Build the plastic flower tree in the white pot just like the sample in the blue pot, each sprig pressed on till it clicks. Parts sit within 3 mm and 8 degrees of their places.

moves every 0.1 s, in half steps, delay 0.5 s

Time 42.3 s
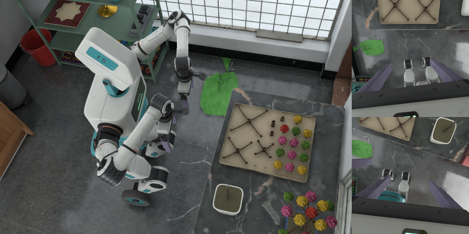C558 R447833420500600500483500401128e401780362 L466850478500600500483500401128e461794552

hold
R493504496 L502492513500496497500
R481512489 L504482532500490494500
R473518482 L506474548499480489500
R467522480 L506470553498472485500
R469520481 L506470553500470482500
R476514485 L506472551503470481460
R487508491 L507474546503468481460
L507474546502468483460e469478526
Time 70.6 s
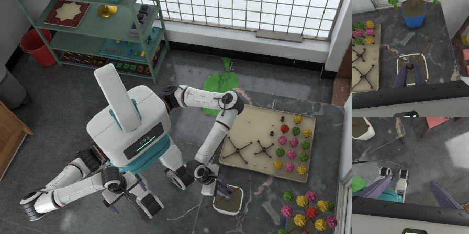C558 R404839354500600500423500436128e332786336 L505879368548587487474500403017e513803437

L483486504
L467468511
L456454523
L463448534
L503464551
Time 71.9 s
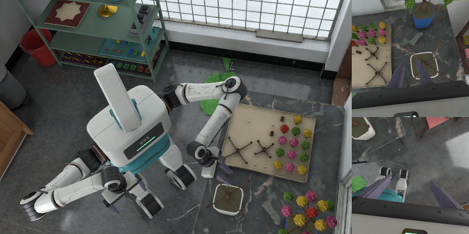C558 R404839354500600500423500436128e332786336 L511870386547587487474500403051e519800458

L582522553503500503500
L583522551502498504500
L584524552
L583528551502498501500
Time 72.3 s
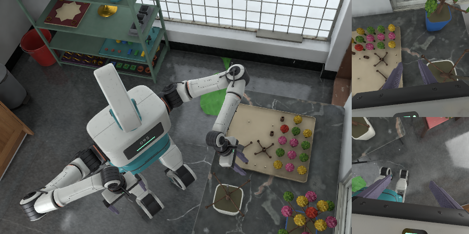C558 R404839354500600500423500436128e332786336 L529874399545589488475499403051e523807478

L581530550
L581532550502500501500
L580536548
L569540542e492514525
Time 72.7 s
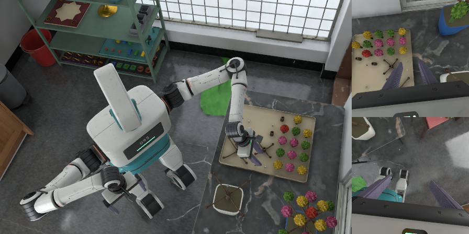C558 R404839354500600500423500436128e332786336 L547879410542590489476500403051e522816493

L553546533498498499500e494508516
L531542516
L510536506500500500500
L502520501
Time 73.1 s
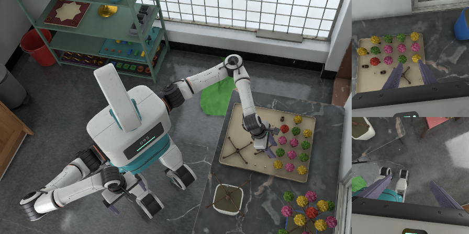C558 R404839354500600500423500436128e332786336 L565886422541591490476500403051e520822501

hold
hold
hold
hold
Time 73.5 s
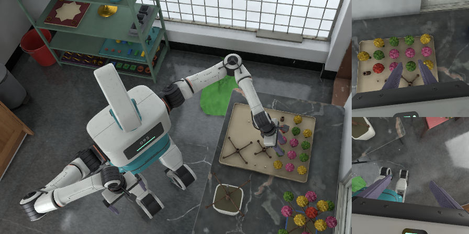C558 R404839354500600500423500436128e332786336 L573896426541591490476500403051e520823503

L500516500
L500534500
L500546500
L500548500
L500540500
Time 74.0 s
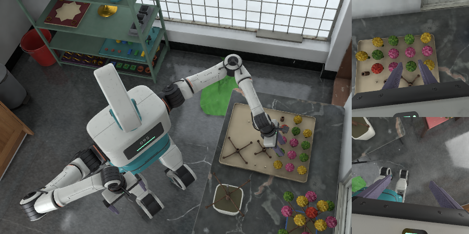C558 R404839354500600500423500436128e332786336 L573896426541591490476500403051e520824503

L500530500
L498516499
hold
hold
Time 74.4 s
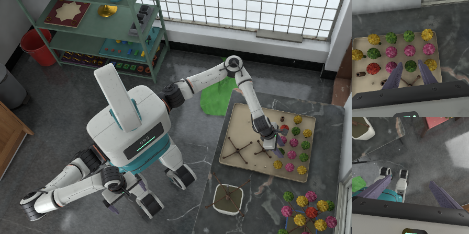C558 R404839354500600500423500436128e332786336 L573905426541591490476500403051e521825501

L500500500500500500460
L502500501500498500460
L502500501500500500460
hold
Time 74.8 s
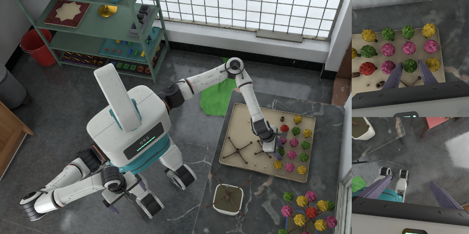C558 R404839354500600500423500436128e332786336 L572910426541591490476500403051e521826500

L500500500500500500460
hold
hold
hold
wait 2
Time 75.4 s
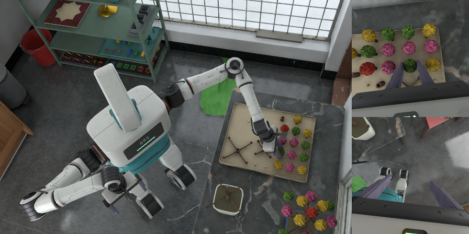C558 R404839354500600500423500436128e332786336 L573910426541591490476500403040e521826501

hold
L498476499
L497452497
L485432487
L473424474500500500500
L459424459
L451430449e509468465
L445438444500502500500e508460457
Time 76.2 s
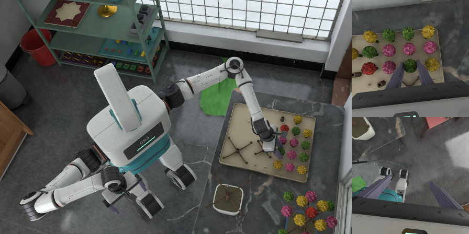C558 R404839354500600500423500436128e332786336 L572904426541591490476500403040e521825502

L442442442e508462451
L439446439502502501500
L438448438
L436452436500502500500
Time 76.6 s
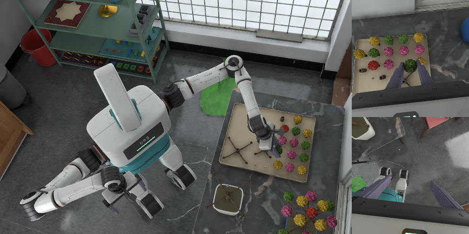C558 R404839354500600500423500436128e332786336 L564888418541590490476500403040e521820498

L436454436
L436454436
L435456435499502502500e488458431
L438466438e484462433
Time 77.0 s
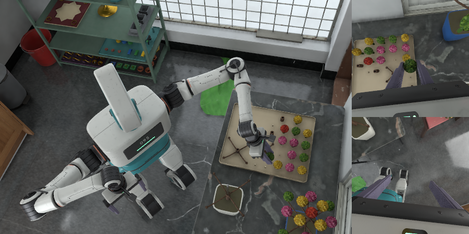C558 R404839354500600500423500436128e332786336 L551876404541591490475500403040e523812486

L447476446
L468500467
L486520485
L497518497
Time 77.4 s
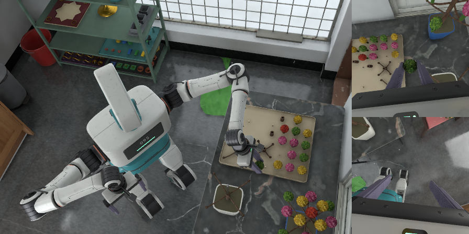C558 R404839354500600500423500436128e332785336 L537865390541591489474500403040e522804471

L500506500
hold
hold
L500508500502500501500
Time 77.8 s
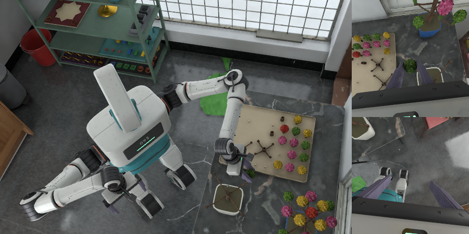C558 R404839354500600500423500436128e332786336 L529865382541591489474500403040e520801462

L502516501
L502516501
L500514500
L500516500
L500516500499500502500
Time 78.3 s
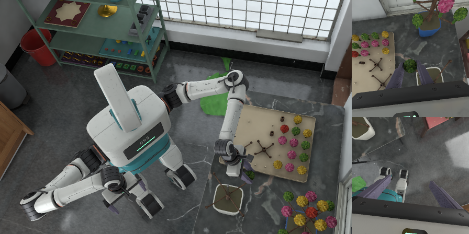C558 R404839354500600500423500436128e332786336 L529866382541591489474500404040e520801462

L502516501498500506500
L502514501495500509500
L502508501
hold
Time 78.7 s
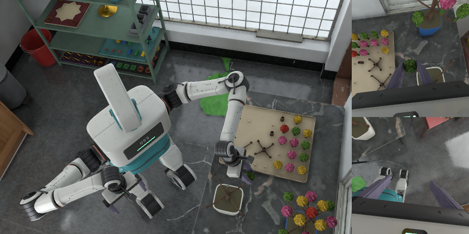C558 R404839354500600500423500436128e332786336 L529869382540591489474500404040e521803462

hold
L500510500499500504500
L502520501496500507500
L500524500496500507500
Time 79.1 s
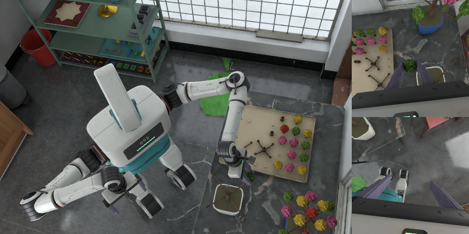C558 R404839354500600500423500436128e332786336 L529872382536592487474496404040e522805464

L500526500498500506500
L497530500500500506500
L497532500500500506500
hold
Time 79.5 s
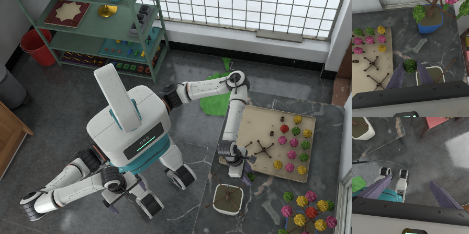C558 R404839354500600500423500436128e332786336 L529873382534593486474495404040e523806465

L497524500
L497510500506502500500
L496494502507502495500
L496480499512500486500
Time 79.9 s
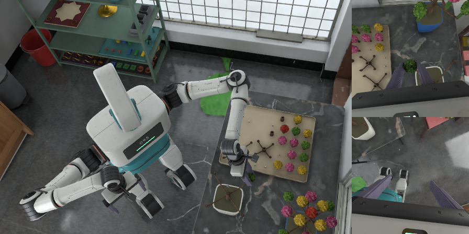C558 R404839354500600500423500436128e332786336 L529875382532593483475491404040e523808467

L494472498514500478500e481464454
L494480498509500484500
L497492500
hold
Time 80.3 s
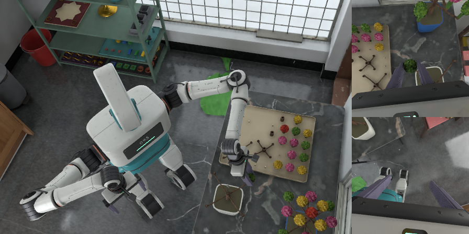C558 R404839354500600500423500436128e332786336 L529874382533593484474493404040e523807466

hold
hold
L503508500496502507500
L506516500492500512511
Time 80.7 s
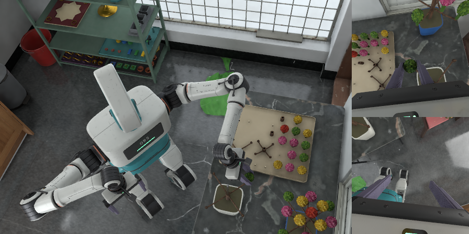C558 R404839353500600500423500436128e332786336 L528870382544589491474503403040e520802460

hold
L500502500497500503500
hold
hold
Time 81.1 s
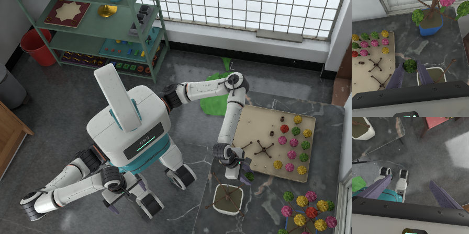C558 R404839354500600500423500436128e332786336 L528870382543590490474502404040e521803461

hold
L502476501
L506450502
L526434512500500497500
